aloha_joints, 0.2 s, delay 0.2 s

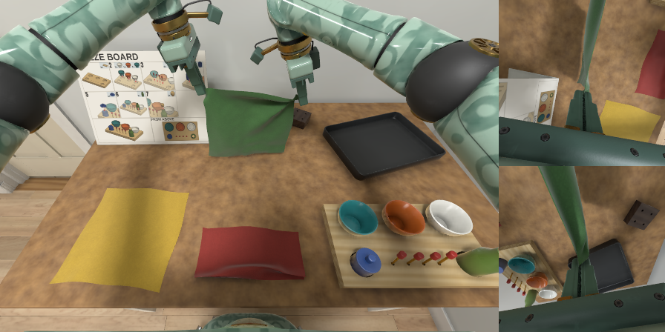R joints 101 7 -85 50 127 -138 3, 611 -137 239, 0 -32 -95, 100 1 0, 2. L joints 96 19 -68 60 130 -123 -6, 609 120 270, 0 -21 -98, -100 0 0, 2. Torso joints 314. Base. Head 0 52. Camera 151 0 543, 62 0 -78, 0 -100 0
[1.679, 0.327, -1.192, 1.049, 2.264, -2.151, -0.099, 0.01, 1.756, 0.114, -1.489, 0.879, 2.223, -2.411, 0.052, 0.01, 0.314, 0.000, 0.000, 0.000, 0.001, 0.901]

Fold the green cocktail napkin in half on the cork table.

[1.626, 0.409, -1.204, 1.242, 2.254, -2.107, -0.024, 0.03, 1.736, 0.203, -1.530, 1.091, 2.262, -2.388, 0.172, 0.03, 0.314, 0.000, 0.000, 0.000, 0.001, 0.901]
